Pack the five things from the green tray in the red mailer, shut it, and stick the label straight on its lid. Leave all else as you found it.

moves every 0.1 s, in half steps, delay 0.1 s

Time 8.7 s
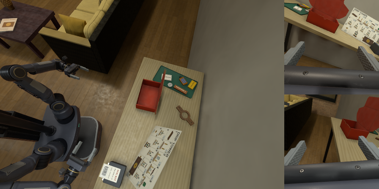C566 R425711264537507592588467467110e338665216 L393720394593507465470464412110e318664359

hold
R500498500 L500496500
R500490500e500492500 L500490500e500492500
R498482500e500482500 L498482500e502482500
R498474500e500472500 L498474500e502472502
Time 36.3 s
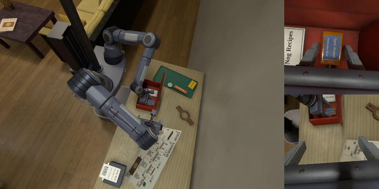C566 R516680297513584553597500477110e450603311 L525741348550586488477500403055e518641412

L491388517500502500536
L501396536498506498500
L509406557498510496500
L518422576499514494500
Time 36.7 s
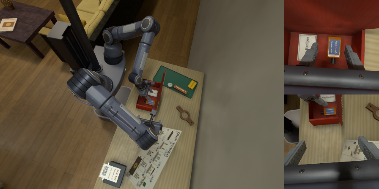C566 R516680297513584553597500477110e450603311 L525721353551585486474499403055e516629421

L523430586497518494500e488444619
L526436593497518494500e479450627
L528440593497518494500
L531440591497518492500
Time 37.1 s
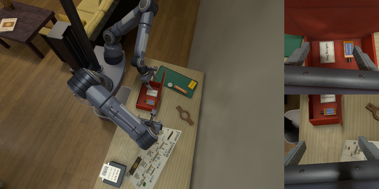C566 R516680297513584553597500477110e450603311 L531705373552582476460498408091e510614451

L537442589497520492500
L545448588497520492500
L555454585497518494500
L570464580498514496500
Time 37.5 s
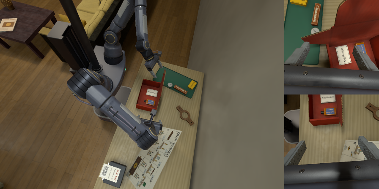C566 R516680297513584553597500477110e450603311 L539696389553578468449499414091e499607470

L580474571498510496500
L592492558498508496500e504520543
L601504546498508496500
L604522531500508498500
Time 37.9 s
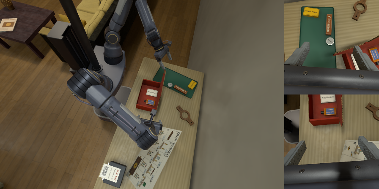C566 R516680297513584553597500477110e451603311 L559692404552576462442499418091e493608484

L603536519500506496500
L598548504500504496500
L595556494
L590562485500502498500
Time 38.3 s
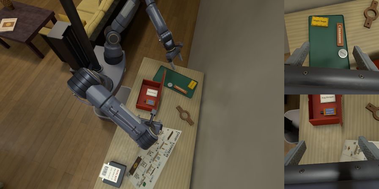C566 R516680297513584553597500477110e450603311 L578700406552576460440500420091e504618486

L584566481
L580572477
L577572472
L577576468
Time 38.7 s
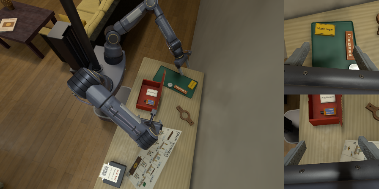C566 R516680297513584553597500477110e450603311 L597715402552575460439500420091e519634481

L573572466
L573572464
L569570466
L542546479500500500500
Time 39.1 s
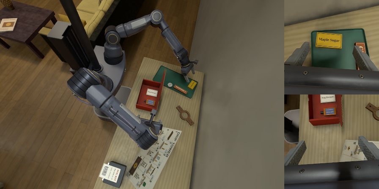C566 R516680297513584553597500477110e450603311 L613730395552575460439500420091e530653472

L513514489
hold
L496498498
hold
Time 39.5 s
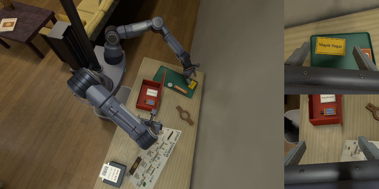C566 R516680297513584553597500477110e450603311 L617734394552575460439500420091e533661468

hold
hold
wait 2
L509532491
L522564480
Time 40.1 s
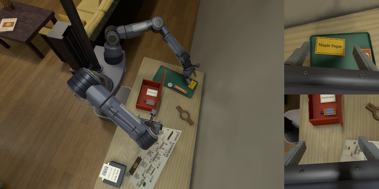C566 R516680297513584553597500477110e450603311 L617735393552575460439500420091e533662467

L524570476
L522550482500500498497
L513528491
L504514496
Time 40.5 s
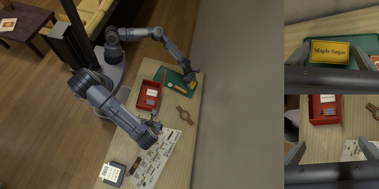C566 R516680297513584553597500477110e450603311 L622748389552575460439500421091e535674460

L502502500
L498500500500500500497
hold
L498498502500500500497
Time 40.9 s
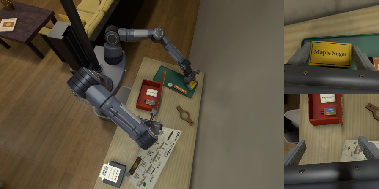C566 R516680297513584553597500477110e450603311 L623749388552575460439500420085e535676458

hold
L498498502500500500497
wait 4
L498496502
hold
hold
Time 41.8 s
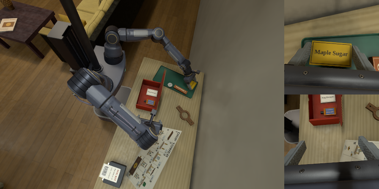C566 R516680297513584553597500477110e450603311 L623749389552575460439500420082e535676458

L498498502
hold
L496490504
L492454505
L485414511
L464402525500498500500
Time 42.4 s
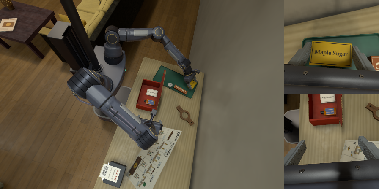C566 R516680297513584553597500477110e450603311 L622743389552575460439500420082e535669462

L438424541500496500500
L419444554500496500500
L413460557500496500500
L411466561500494502500
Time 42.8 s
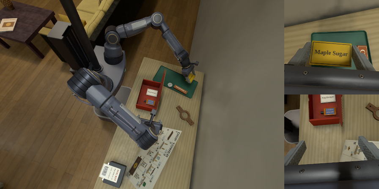C566 R516680297513584553597500477110e450603311 L609728398554575462441500419082e528647474

L407466560500494502500
L405466558500494500500
L403466554500496500500e440430543
L404468550500496502500e440448547
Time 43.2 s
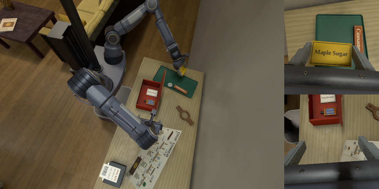C566 R516680297512584553597500477110e450603311 L592722409555575464444501417082e519633480

L400470546500494502500
L395474537500492500500
L391478527500490500500
L393484511500488500500
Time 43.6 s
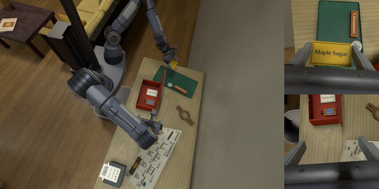C566 R516680297513584553597500477110e450603311 L572716418556575466448501415082e506622490

L392490495500486500500
L398500469500484500500
L412508447500484500500e553526470
L432516424500486500500
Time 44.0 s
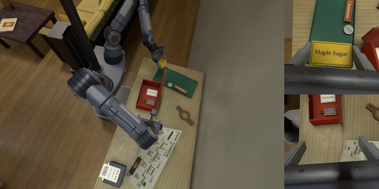C566 R516680297513584553597500477110e450603311 L549714417560575472457501410082e501619492

L447520407498486500500
L466524401500488500500
L475526396500488502500
L485528394500488500500
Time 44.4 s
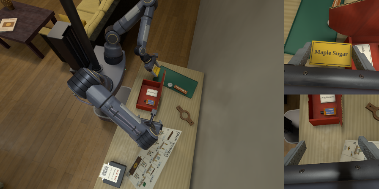C566 R516680297513584553597500477110e451603311 L538718399562575478466500406082e519629474

L491528393500490500500
L497526395500490500500e526552384
L498524402500492500500e515550395
L497516438500494500500
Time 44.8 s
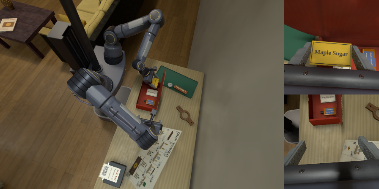C566 R516680297513584553597500477110e450603311 L537725374563576484475501403082e529642442

hold
hold
hold
L500498502
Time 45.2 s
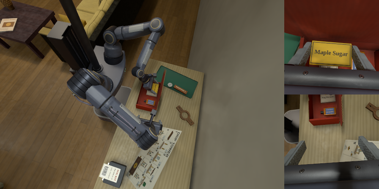C566 R516680297513584553597500477110e450603311 L536726369564576486477501403082e529644438

hold
hold
L502498502
hold
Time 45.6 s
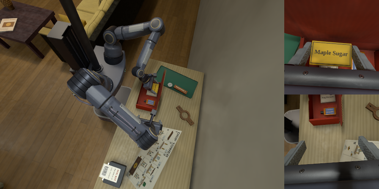C566 R516680297513584553597500477110e450603311 L537726368564576485477501403082e529644439

hold
hold
L500540502498500500496
L502582500498500500509
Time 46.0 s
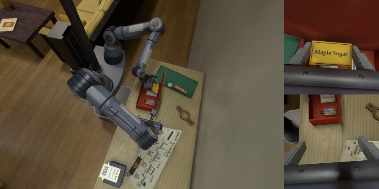C566 R516680297513584553597500477110e450603311 L537727368564576485477500403082e529644439

L502596500
L500580500498500498510
L500546502
L500518502
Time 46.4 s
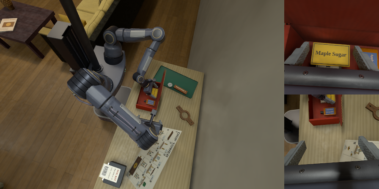C566 R516680297513584553597500477110e450603311 L538746368564575485477500403092e532657433

hold
hold
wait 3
L496498504
hold
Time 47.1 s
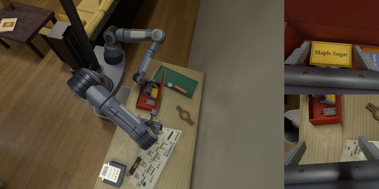C566 R516680297513584553597500477110e450603311 L538746368564575485477500403092e532658433

hold
hold
L494452501
L488406501
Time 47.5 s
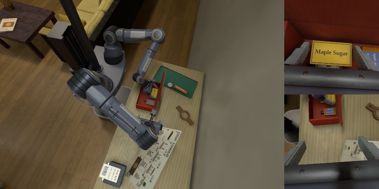C566 R516680297513584553597500477110e450603311 L537746368564575485477500403092e532658433

L486384505e483422531
L483392511502502502460e483428541
L484412525503510508460
L481428541507520517460
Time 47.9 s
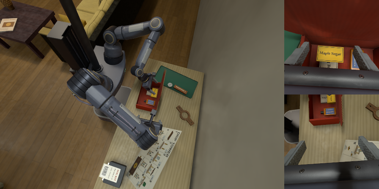C566 R516680297513584553597500477110e450603311 L534723369563576484475500403092e529643439

L481444557508526521500
L483448565510530523460
L494452568512530523465e462462617
L509450565510528523500e459476611
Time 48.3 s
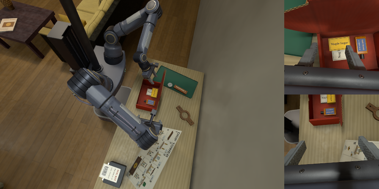C566 R516680297513584553597500477110e450603311 L531711381548585478457501410052e523630460

L533446565507520517500e455482603
L553444561503512510500e459488585
L571446558e466496567
L584448553e476504550
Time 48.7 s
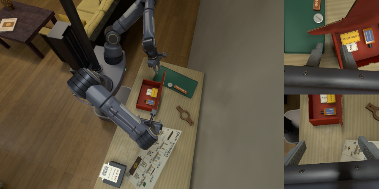C566 R516680297513584553597500477110e450603311 L541698395535591477446499416037e512625484

L593460544e493514532
L600474532e511524515
L601504516e531538495
L596534498e546550478
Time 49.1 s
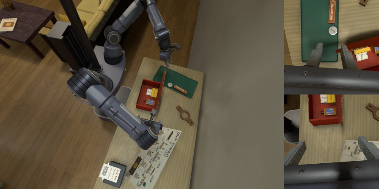C566 R516680297513584553597500477110e450603311 L559692402535591477446499416037e511628489

L582560479e553556462
L567576465e554560454
L552584456
L544590451
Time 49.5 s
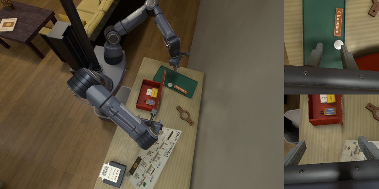C566 R516680297513584553597500477110e450603311 L578708396534591477446499416037e524642480

L538592449500502498500
L534594449
L532592450
L530590452
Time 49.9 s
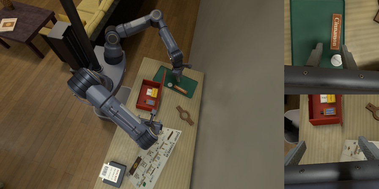C566 R516680297513584553597500477110e450603311 L585725387534591477445500416037e530652471

L517556469
L503518488
L498498498
hold
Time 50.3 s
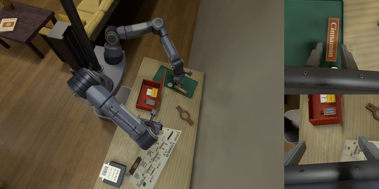C566 R516680297513584553597500477110e450603311 L589735382535591477445500416037e534660463

L500504498
L509532491e505532488
L515562485500498498500
L517568485
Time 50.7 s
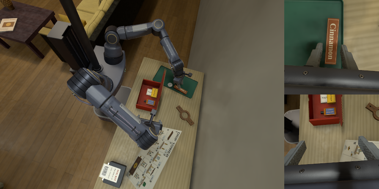C566 R516680297513584553597500477110e450603311 L590740381535591477445500416037e534663462

L515550487498500498497
L511532493
L506514499
L500504502
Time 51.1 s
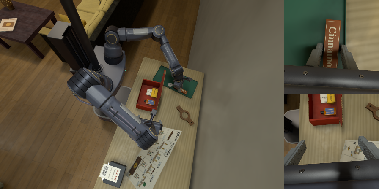C566 R516680297513584553597500477110e450603311 L593750378536590477446500416035e535671457

L498500502500500500497
hold
L500498502500500500497
hold
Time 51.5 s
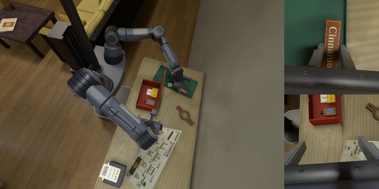C566 R516680297513584553597500477110e450603311 L593750378536590477446500416030e535671456

L498498502
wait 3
L496452506
L491406511
L482384525500498500500
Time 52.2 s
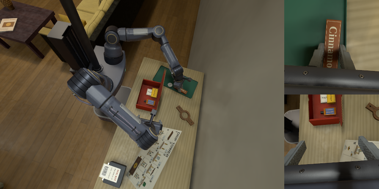C566 R516680297512584553597500477110e450603311 L593744379536590477446500416030e535665459

L468398542500496500500
L459406555500494500500
L453416562500494500500e470438568
L451418564500494502500e464440567
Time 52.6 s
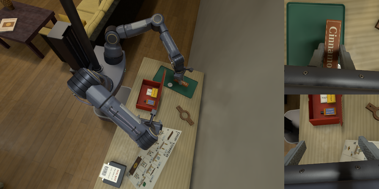C566 R516680297513584553597500477110e450603311 L586723387537590478448500415030e530651471

L448418568500492502500e458440565
L441420559500492500500e453438558
L433422553500492500500e450438550
L422426542500492502500
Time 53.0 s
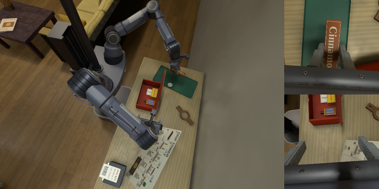C566 R516680297513584553597500477110e450603311 L577708399538590479452500412030e522640481

L413434531500490502500
L401442514500486500500
L394452499500484500500
L391466483500484502500e465450483
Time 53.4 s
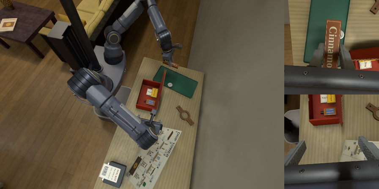C566 R516680297512584553597500477110e450603311 L559694405539590482459500409030e510626488

L394480469500484502500e482462470
L397494455500484502500e500472448
L406508444500484500500e518482429
L418526429500486500500e538498409
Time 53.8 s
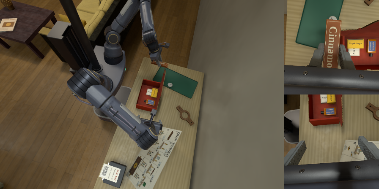C566 R516680297513584553597500477110e451603311 L535690398541590488471500404030e506616478

L432540420500490502500e549514394
L451554416e554528386
L465562415e550538386
L477568414e542548385
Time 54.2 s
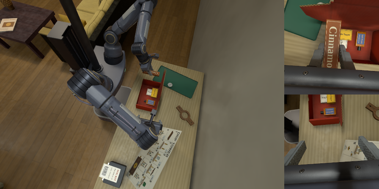C566 R516680297513584553597500477110e451603311 L523699381541591491477500403030e517621455

L485572414e533554388
L493572417e524556400
L497574419e516560403
L499574420e510562408
